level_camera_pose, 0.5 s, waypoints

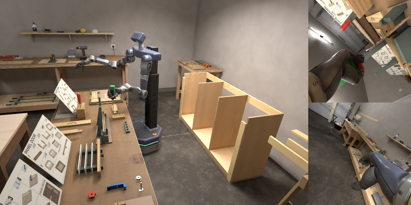R -953 690 2445, -37 93 3, -89 -37 26, 76, tips 15 1 125, 21 92 125, 4 92 126, -13 93 122, -27 91 108. L -357 674 1535, -4 -3 -100, 100 -6 -4, 0, tips 18 -36 119, 20 -50 122, 5 -43 120, -12 -48 119, -27 -59 109. Base. Camera 924, 1 42 91, 100 -3 0
R262672861463593503411463526076t500500500i500500500m500500500r500500500l500500500 L411668634496497400600494496000t500500500i500500500m500500500r500500500l500500500 B500500500

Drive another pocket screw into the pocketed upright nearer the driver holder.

R262673861463593503411463526076l499503499 L412668633496497400600493496000t502475490i499516493l501501500
